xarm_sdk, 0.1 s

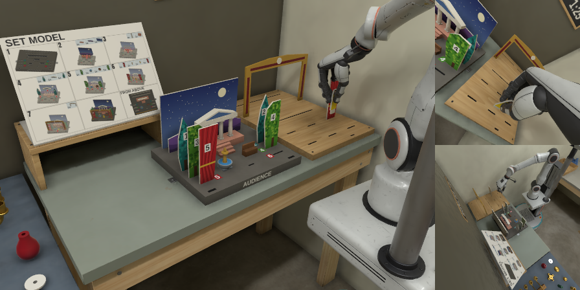R 471 -172 982, -2 -18 -98, 99 10 -3, 0, tips 21 56 177, 34 76 179, 9 78 178, -14 58 85, -30 58 76. Base. Camera -344 761 1436, 76 -44 -48, -50 -86 1
arm.set_servo_cartesian([471.1, -171.6, 981.7, -178.0, 10.1, 96.3])
arm.set_gripper_position(1)
arm.move_thumb(21.2, 55.9, 176.7)
arm.move_index(34.2, 76.2, 178.5)
arm.move_middle(9.0, 78.4, 177.7)
arm.move_ring(-13.7, 57.7, 84.6)
arm.move_little(-30.2, 57.7, 76.3)
base.move(0.0, 0.0, 0.0)

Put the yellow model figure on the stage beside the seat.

arm.set_servo_cartesian([473.9, -108.8, 995.3, -178.9, 9.6, 96.1])
arm.set_gripper_position(0)
arm.move_thumb(23.1, 67.7, 172.8)
arm.move_index(32.0, 69.8, 175.8)
arm.move_middle(8.9, 72.8, 175.5)
arm.move_ring(-13.7, 58.7, 80.7)
arm.move_little(-30.2, 58.7, 73.3)
base.move(0.1, -0.1, 0.0)
